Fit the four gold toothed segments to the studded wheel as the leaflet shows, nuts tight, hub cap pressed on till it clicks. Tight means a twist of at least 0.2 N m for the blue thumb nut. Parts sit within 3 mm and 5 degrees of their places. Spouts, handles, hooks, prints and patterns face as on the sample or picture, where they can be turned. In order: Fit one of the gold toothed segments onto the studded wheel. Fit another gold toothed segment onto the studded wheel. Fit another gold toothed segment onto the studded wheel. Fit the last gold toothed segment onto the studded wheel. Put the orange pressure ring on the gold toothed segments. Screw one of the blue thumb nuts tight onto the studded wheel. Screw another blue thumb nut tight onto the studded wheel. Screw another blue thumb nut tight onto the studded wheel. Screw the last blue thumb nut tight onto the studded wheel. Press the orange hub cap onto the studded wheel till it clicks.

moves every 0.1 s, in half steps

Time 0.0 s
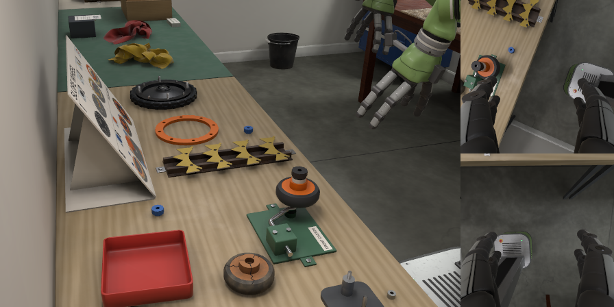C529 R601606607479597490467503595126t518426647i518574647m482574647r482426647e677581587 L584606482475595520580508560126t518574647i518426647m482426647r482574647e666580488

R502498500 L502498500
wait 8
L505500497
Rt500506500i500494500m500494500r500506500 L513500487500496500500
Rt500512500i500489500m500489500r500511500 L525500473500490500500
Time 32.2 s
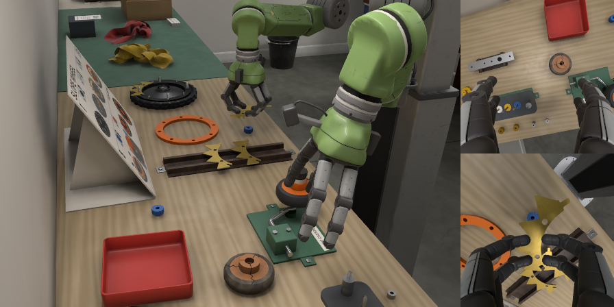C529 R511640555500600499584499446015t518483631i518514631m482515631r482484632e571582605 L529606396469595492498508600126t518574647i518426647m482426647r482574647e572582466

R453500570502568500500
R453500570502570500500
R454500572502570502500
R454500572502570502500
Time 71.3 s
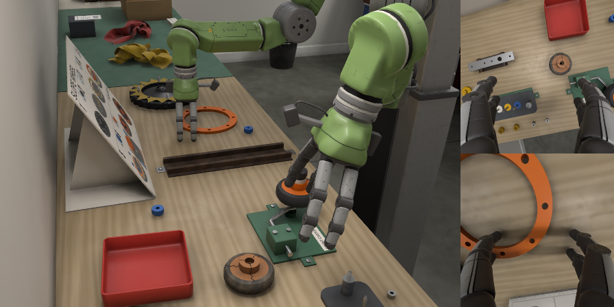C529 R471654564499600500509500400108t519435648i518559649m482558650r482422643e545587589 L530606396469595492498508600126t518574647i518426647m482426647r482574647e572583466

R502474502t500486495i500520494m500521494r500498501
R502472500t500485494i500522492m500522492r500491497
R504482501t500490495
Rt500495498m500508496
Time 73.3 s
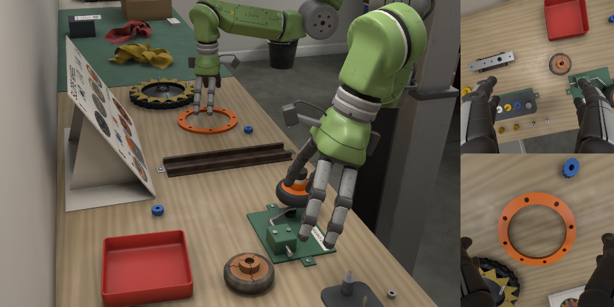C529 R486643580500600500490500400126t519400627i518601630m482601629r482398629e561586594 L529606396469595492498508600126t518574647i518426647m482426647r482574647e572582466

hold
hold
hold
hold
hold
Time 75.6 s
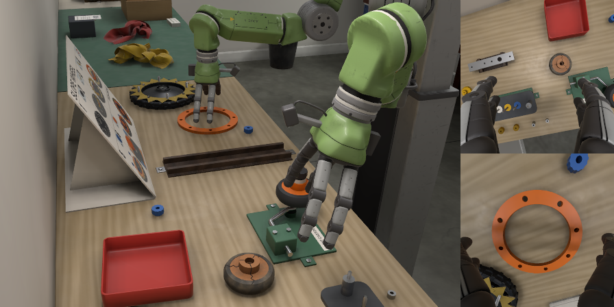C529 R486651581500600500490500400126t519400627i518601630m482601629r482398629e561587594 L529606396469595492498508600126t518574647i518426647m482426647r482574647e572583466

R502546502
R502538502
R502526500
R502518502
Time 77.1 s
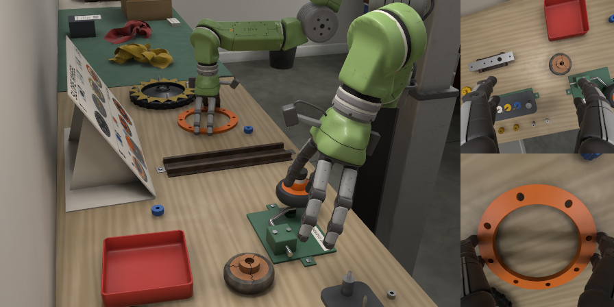C529 R486658581500600500490500400126t519408634i518593634m482593634r482407634e561588594 L529606396469595492498508600126t518574647i518426647m482426647r482574647e572582466

Ri500483509r500517509
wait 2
R502498502i500483509
R502492502
R502488502
R502484502
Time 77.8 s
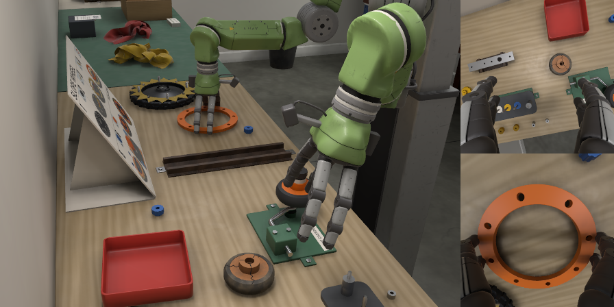C529 R485657581500600500490500400126t519408634i518593634m482593634r482407634e562588594 L529606396469595492498508600126t518574647i518426647m482426647r482574647e572583466

R502482500
R502480500
hold
hold
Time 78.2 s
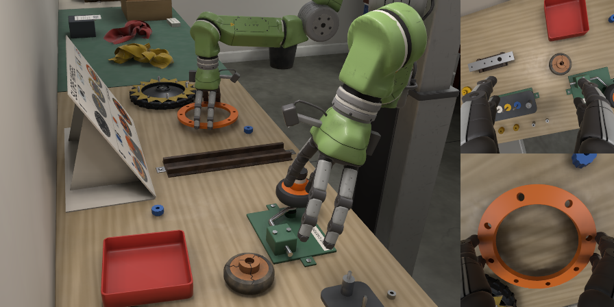C529 R486654580500600500490499400126t519408634i518593634m482593634r482407634e562587594 L529606396469595492498508600126t518574647i518426647m482426647r482574647e572583466

hold
hold
R502482502
R502466502
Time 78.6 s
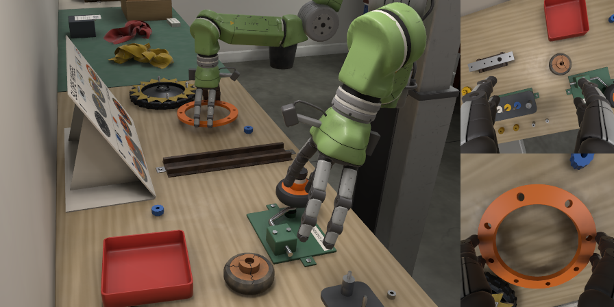C529 R486651580500600499490499400126t519408634i518593634m482593634r482407634e562587594 L529606396469595492498508600126t518574647i518426647m482426647r482574647e572583466

R499456504
R495450509
R479446529500498500500
R462450549500494500500
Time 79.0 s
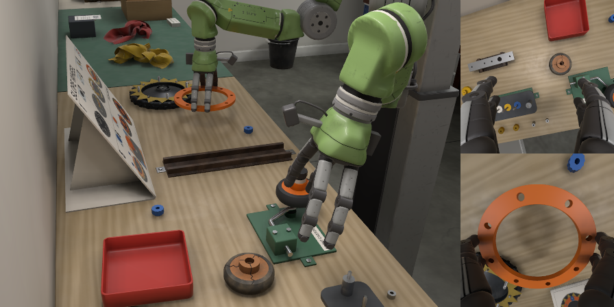C529 R482641585499600499492499400126t519408634i518593634m482593634r482407634e560586593 L530606396469595492498508600126t518574647i518426647m482426647r482574647e572583466

R447464565500492500500
R440482576500492500500
R435492581500494500500t499510505i500482509r500515508
R435496581502494500500
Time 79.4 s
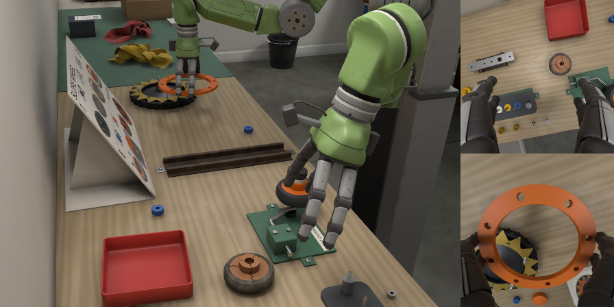C529 R469637600500600498497498400126t519408634i518593634m482593635r482407634e547584593 L529606396469595492498508600126t518574647i518426647m482426647r482574647e572583466

R437498581502492500500
R437498579502492502500
R440498576502494502500
R444498570502494502500
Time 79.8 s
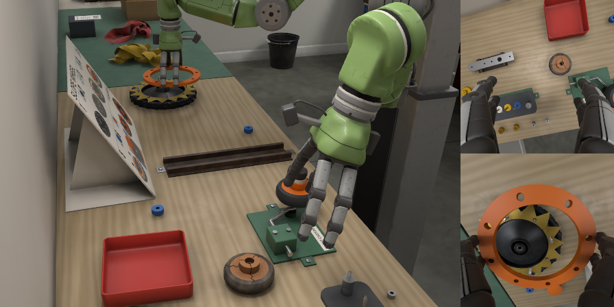C529 R455637617499600499503499400126t518408634i518593634m482593635r482407634e532581598 L529606396469595492498508600126t518574647i518426647m482426647r482574647e572583466

R452498559
R462500547500496502500
R477506529
R492512513
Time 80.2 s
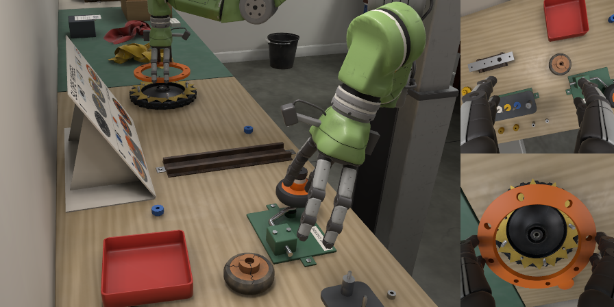C529 R448638626499600498505498400126t518408634i518593634m482593635r482407634e522578603 L529606397469595492498508600126t518574647i518426647m482426647r482574647e572583466

R500510502502500500500
hold
R502498500
hold
hold
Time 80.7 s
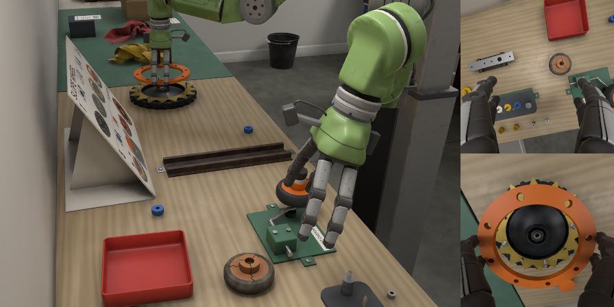C529 R448639626499600499505499400126t518408634i518593634m482593635r482407634e522578603 L529606396469595492498508600126t518574647i518426647m482426647r482574647e572583466

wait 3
Rt500510506i500481510
R502500500
R502510500
R502522500
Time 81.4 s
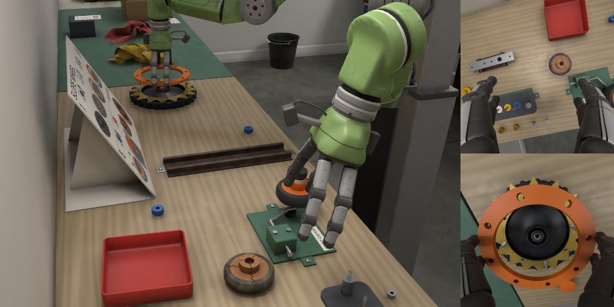C529 R448641626499600499506499400126t519408634i518592635m482592635r482407634e522579603 L529606396469595492498508600126t518574647i518426647m482426647r482574647e572583466

R504528501
R502526500500500502500
R502520500
R502512500
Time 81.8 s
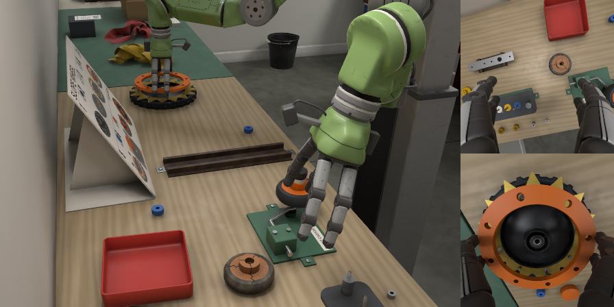C529 R448646626499600499505499400126t519408634i518592635m482592635r482407634e522580603 L529606396469595492498508600126t518574647i518426647m482426647r482574647e572583466

R502510500
R502510500
R502512500
R502514500
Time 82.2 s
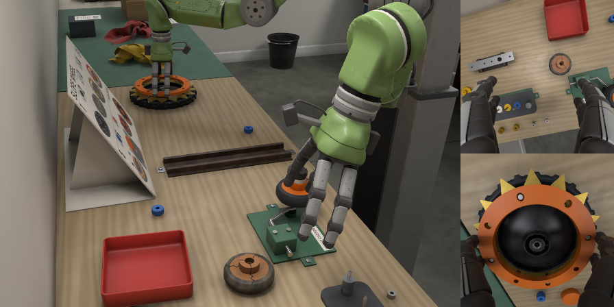C529 R448649626498600499505499400126t519408634i518592635m482592635r482407634e522580603 L529606396469595492498508600126t518574647i518426647m482426647r482574647e572583466

R502516500
R502516500
R502508502
hold
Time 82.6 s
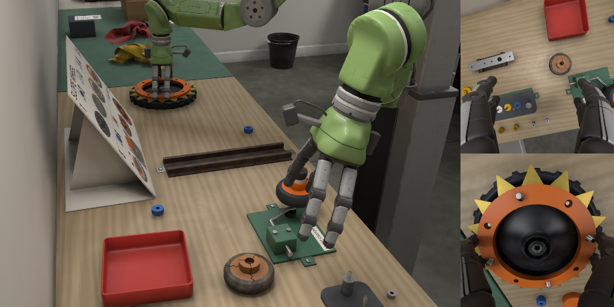C529 R448651626498600499505499400126t519408634i518593635m482592635r482407634e522580603 L529606396469595492498508600126t518574647i518426647m482426647r482574647e572583466

R504504501
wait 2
Rt500505503i500490506m500492505r500508505
Rt500501500i500499500m500499500r500501500
Rt500499499i500501499m500501499r500499499
Rt500499499i500502499m500502499r500498499
Rt500498498i500502499m500503499r500497499
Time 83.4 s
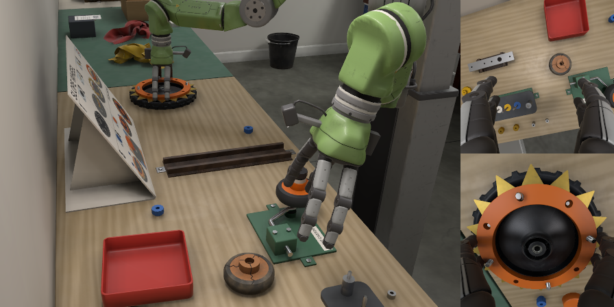C529 R448652626498600499505499400126t519406633i518595633m482594633r482405633e522580603 L529606396469595492498508600126t518574647i518426647m482426647r482574647e572583466

Rt500497497i500503498m500503498r500497498
Rt500493494i500506496m500507496r500494496
Ri500506496
Rt500496497
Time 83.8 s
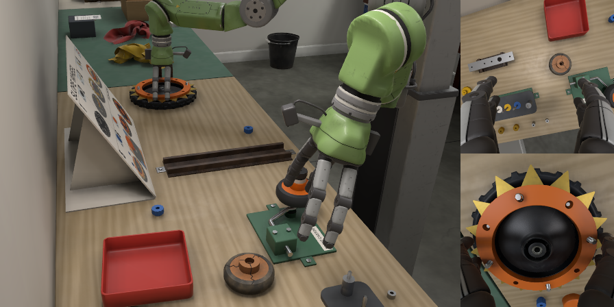C529 R448652626498600499505499400126t519400628i518599631m482601630r482400630e522580603 L529606396469595492498508600126t518574647i518426647m482426647r482574647e572583466

Ri500503498m500501499
R500494500
R500484500
R502470502
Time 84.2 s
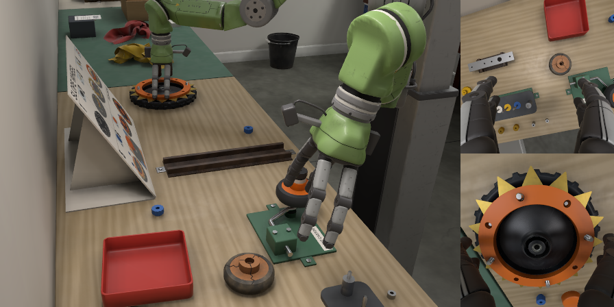C529 R448650626498600499506499400126t519399627i518602629m482602629r482399629e522580603 L529606396469595492498508600126t518574647i518426647m482426647r482574647e572583466

R502458502
R504450501
R502444500
R502450500
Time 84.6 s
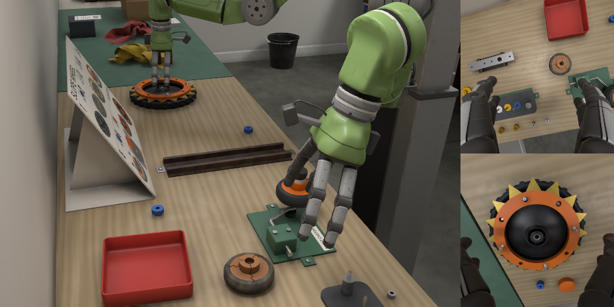C529 R448639626498600499505499400126t519399627i518602629m482602629r482399629e523579603 L529606396469595492498508600126t518574647i518426647m482426647r482574647e572583466

R500460500
R502476500
hold
R500496502
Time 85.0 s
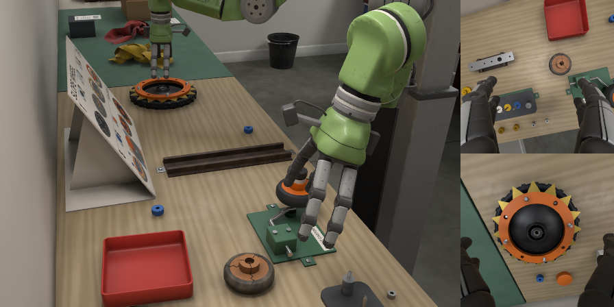C529 R448635626498600499505499400126t519399627i518602629m482602629r482399629e523578603 L529606396469595492498508600126t518574647i518426647m482426647r482574647e572583466

hold
hold
Rt500501501i500499501m500499501r500500501
Rt500506506i500493506m500493506r500506505
Rt500516513i500483512m500483512r500517512
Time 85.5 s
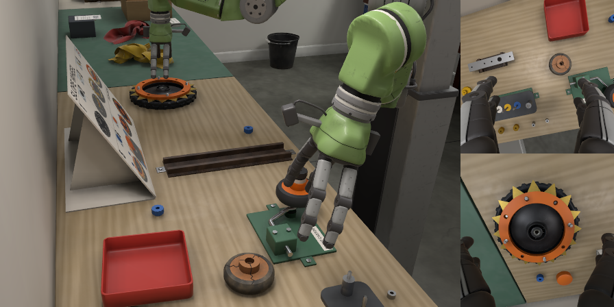C529 R448634626498600499505499400126t519402630i518599631m482599631r482401631e522578603 L529606396469595492498508600126t518574647i518426647m482426647r482574647e572583466

Rt500523516i500476515m500476515r500524515
Rt500521514i500478513m500478513r500522513
hold
hold
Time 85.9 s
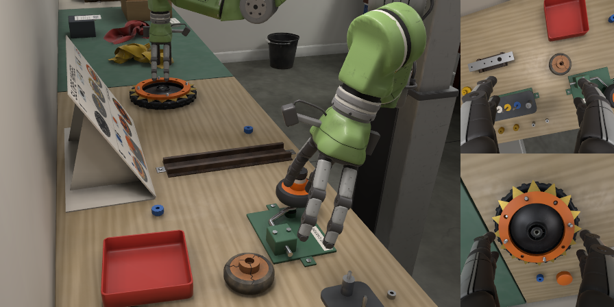C529 R448635626498600499505499400126t519425646i518576646m482576646r482424646e522578603 L529606396469595492498508600126t518574647i518426647m482426647r482574647e572583466

hold
hold
R514500488500488500500t500505500i500494500m500494500r500506500
R527500472500474500500t500510500i500489500m500489500r500511500
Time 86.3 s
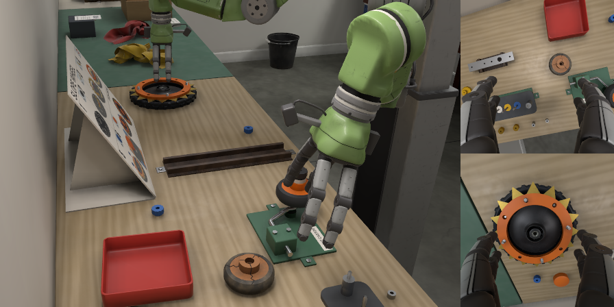C529 R449635624499600499512499401126t519429647i518571647m482571647r482429647e523578603 L529606396469595492498508600126t518574647i518426647m482426647r482574647e572583466

R544500452502456500500t500511500i500488500m500488500r500512500
R557500436502440500500t500509500i500489500m500489500r500511500
R567502423500432500500t500507500i500489500m500489500r500511500
R571504420500428500500t500505500i500489500m500489500r500511500
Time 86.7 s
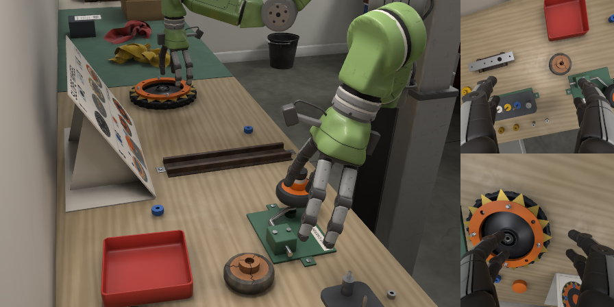C529 R462635609498600500554501416100t519441647i518557647m482557647r482443647e536581597 L529606396469595492498508600126t518574647i518426647m482426647r482574647e572583466

R574504418500424500500t500505500i500489500m500489500r500511500
R572504418500424500500t500506500i500489500m500489500r500511500
R570504416500424498500t500507500i500488500m500489500r500511500
R570504416500424498500t500508500i500488500m500488500r500511500
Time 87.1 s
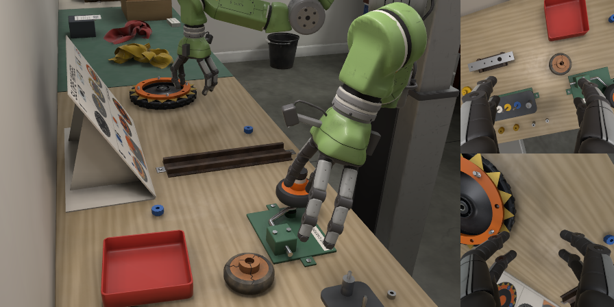C529 R477636591499600500591501459079t519448647i518543647m482544647r482456647e553582593 L529606396469595492498508600126t518574647i518426647m482426647r482574647e572583466

R566502415500424500500t500509500i500488500m500488500r500512500
R564502413498426500500t500509500i500488500m500488500r500512500
R563500411498426498500t500509500i500488500m500488500r500512500
R561500410500424498500t500508500i500494500m500494500r500510500
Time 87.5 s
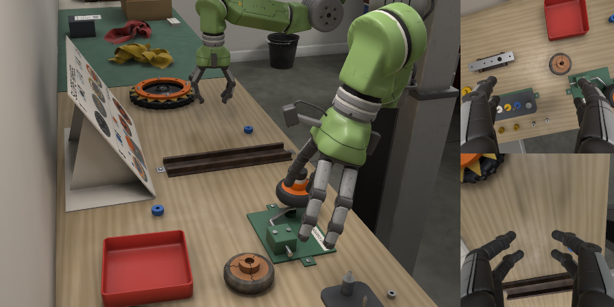C529 R491636571499600501599501515055t519459647i518530647m482530647r482470647e564581595 L529606396469595492498508600126t518574647i518426647m482426647r482574647e572583466

R559502408498424500500t500511500i500495500m500494500r500506500
R559502408498424500500t500512500i500496500m500496500r500504500
R559500408498424498500t500506499i500498499m500498499r500502499
R559500408498426498500t500504498i500491498m500491498r500508498
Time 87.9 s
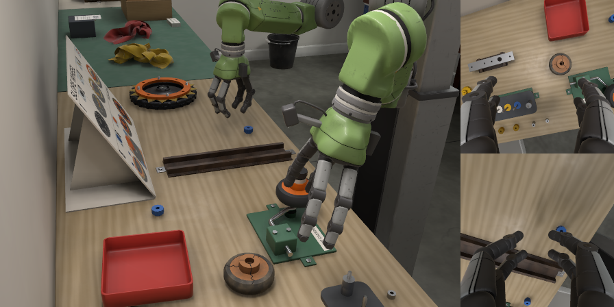C529 R502636553499600501579500561040t519470647i518526647m482526647r482474647e564580599 L529606396469595492498508600126t518574647i518426647m482426647r482574647e572582466

R559500408498426500500t500504500i500499500m500499500r500501500
R561500408498424498500t500504499i500496499m500496499r500504499
R559500408498424498500t500509499i500492498m500492498r500509498
R559500406498424498500t500502500i500502500m500502500r500497500
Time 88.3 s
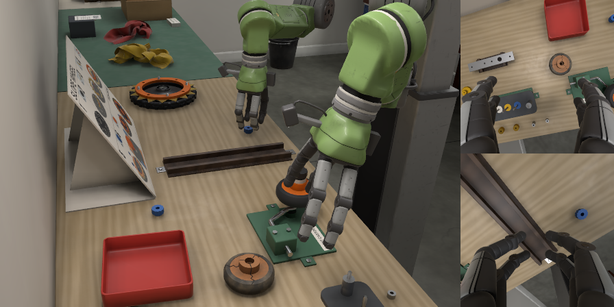C529 R517636531499600501527499596027t519477646i518519645m482519645r482482645e559580597 L529606396469595492498508600126t518574647i518426647m482426647r482574647e572583466

R559498406498424498500i500504501m500504501
R559498406498426500500r500493502
R559498406498426500500
R561500408498426498500
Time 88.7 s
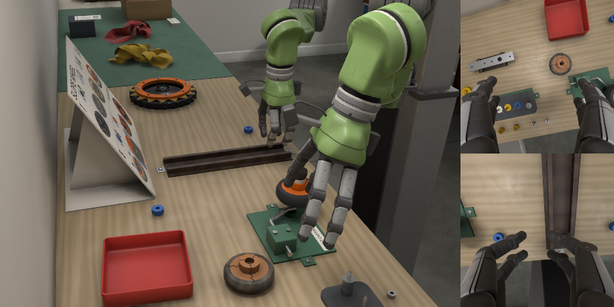C529 R530636511499600501470499595033t519475646i518525646m482525646r482475647e553579586 L529606396469595492498508600126t518574647i518426647m482426647r482574647e572583466

R556504412498436498500
R551512417498448498500
R543524432498468498500
R532532450
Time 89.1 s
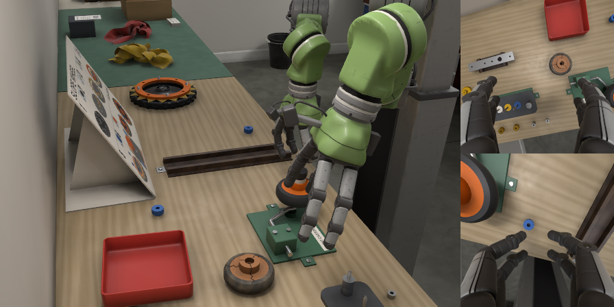C529 R540640495500600501441499581033t519475646i518525646m482525646r482475647e552578571 L529606396469595492498508600126t518574647i518426647m482426647r482574647e572583466

R518530473
R508524489
R502514498
hold
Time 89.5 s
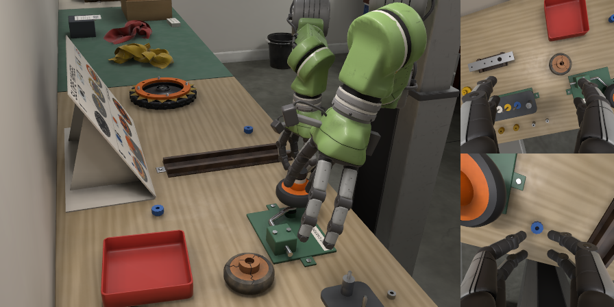C529 R542645492500600501441499581033t519475646i518525646m482525646r482475647e552579568 L529606396469595492498508600126t518574647i518426647m482426647r482574647e572583466

hold
hold
hold
hold
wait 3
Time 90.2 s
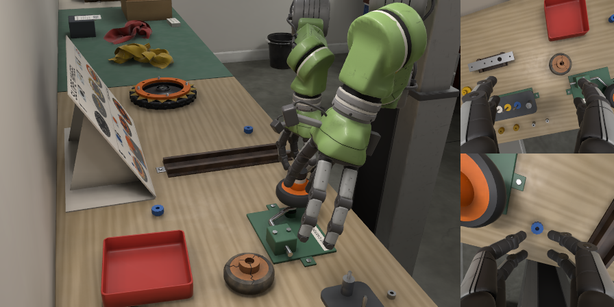C529 R542645492500600500442500581033t519475646i518525646m482525646r482475647e552579568 L529606396469595492498508600126t518574647i518426647m482426647r482574647e572583466

R500504502498496500500
R500512502498492500500
R499520504500486500500
R497526504500484500500
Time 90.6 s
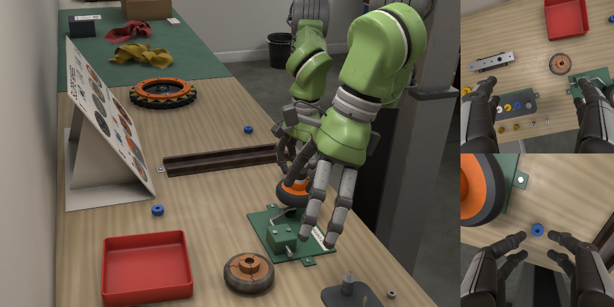C529 R541648492500600500435500576033t519475646i518525646m482525646r482475647e552579568 L529606396469595492498508600126t518574647i518426647m482426647r482574647e572583466

R497530504
R500528502498496502500
R502520502
R502514502500500500500t500502500i500498500m500498500r500503500
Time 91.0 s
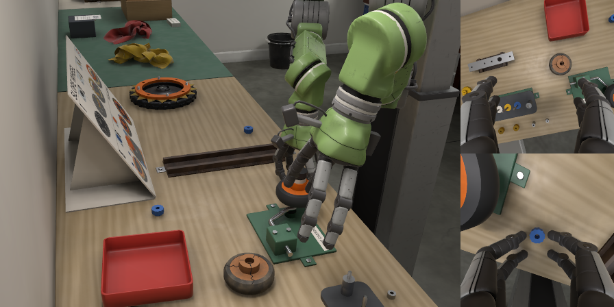C529 R541654492500600500433500574033t519475646i518525646m482525646r482475647e552580568 L529606396469595492498508600126t518574647i518426647m482426647r482574647e572583466

R501508504t500505500i500496500m500496500r500506500
hold
Rt500505500i500496500m500496500r500506499
Rt500505500i500496500m500496500r500505499
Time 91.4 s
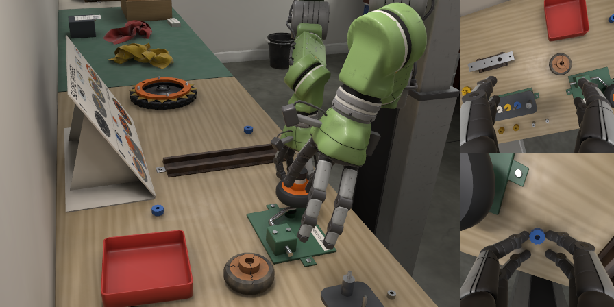C529 R541655492500600500433500574024t519481646i518521646m482521646r482481647e552581568 L529606396469595492498508600126t518574647i518426647m482426647r482574647e572583466

Ri500496500m500496500r500503500
Rt500501500i500499500m500499500r500501500
Rt500509496i500486495m500488495r500512495
Rt500518492i500473488m500476489r500525488
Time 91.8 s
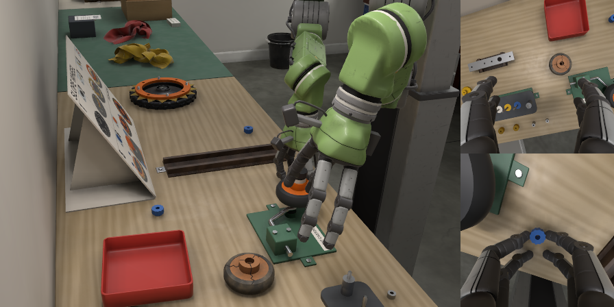C529 R541655492500600500433500574021t519483646i518520646m482514644r482488644e552581568 L529606396469595492498508600126t518574647i518426647m482426647r482574647e572583466

Rt500523488i500466482m500470484r500530483
R502498502t500522489i500467483m500479489r500521488
R502490502i500468485m500482491r500518491
R502482502t500521491i500470486m500483492r500516492
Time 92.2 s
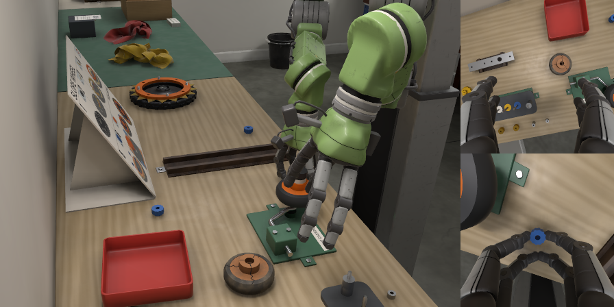C529 R541653492500600500433500574019t519484646i518519646m482506642r482496641e552580568 L529606396469595492498508600126t518574647i518426647m482426647r482574647e572583466

R502474502m500484492
R500470502t500519492i500471487m500485493r500515492
R500468500t500518492i500473488m500487493r500513493
R502472502t500517493i500475490m500489495r500511495
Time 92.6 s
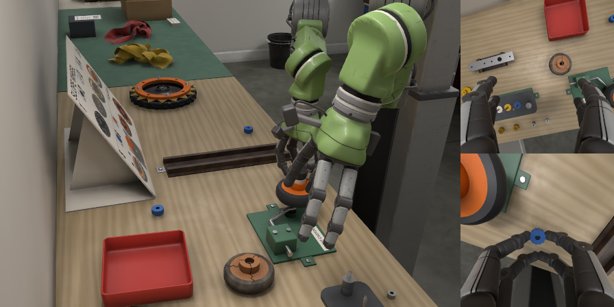C529 R541647492500600500433500574019t519484646i518519646m482507642r482496642e552579568 L529606396469595492498508600126t518574647i518426647m482426647r482574647e572583466

R502482502t500515494i500477491m500491496r500509496
Ri500478491r500508496
Rt500514495i500479492m500493497r500508497
Rt500513495i500481493m500494497r500506497
